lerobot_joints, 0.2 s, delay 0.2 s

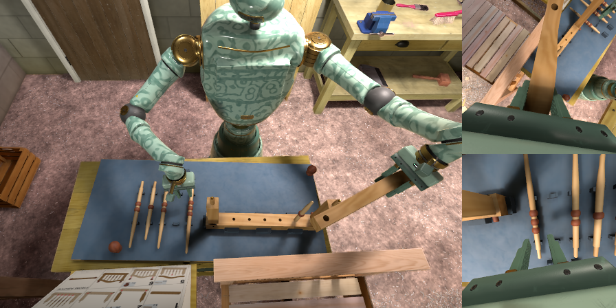R joints 48 48 -47 102 96 -110 74, 487 -280 122, 13 8 -99, 2 -100 -8, 34. L joints 93 32 -36 48 132 -147 4, 611 328 413, 15 -39 -91, -93 -36 0, 37. Torso joints 367. Base. Camera 859 -162 1064, -50 7 -86, 7 100 4
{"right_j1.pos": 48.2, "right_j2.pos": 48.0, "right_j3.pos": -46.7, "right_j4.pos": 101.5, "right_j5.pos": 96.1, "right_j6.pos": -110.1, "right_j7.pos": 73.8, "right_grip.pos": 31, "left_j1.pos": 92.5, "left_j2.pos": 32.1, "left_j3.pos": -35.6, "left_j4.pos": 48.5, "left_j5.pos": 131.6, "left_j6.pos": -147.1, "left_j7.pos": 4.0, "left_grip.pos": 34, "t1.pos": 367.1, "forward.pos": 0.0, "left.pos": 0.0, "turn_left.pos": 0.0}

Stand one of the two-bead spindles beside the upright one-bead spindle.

{"right_j1.pos": 53.0, "right_j2.pos": 50.0, "right_j3.pos": -50.9, "right_j4.pos": 84.7, "right_j5.pos": 110.2, "right_j6.pos": -120.6, "right_j7.pos": 70.3, "right_grip.pos": 31, "left_j1.pos": 92.6, "left_j2.pos": 32.2, "left_j3.pos": -35.7, "left_j4.pos": 48.4, "left_j5.pos": 131.7, "left_j6.pos": -147.2, "left_j7.pos": 4.1, "left_grip.pos": 0, "t1.pos": 367.1, "forward.pos": 0.0, "left.pos": 0.0, "turn_left.pos": 0.0}
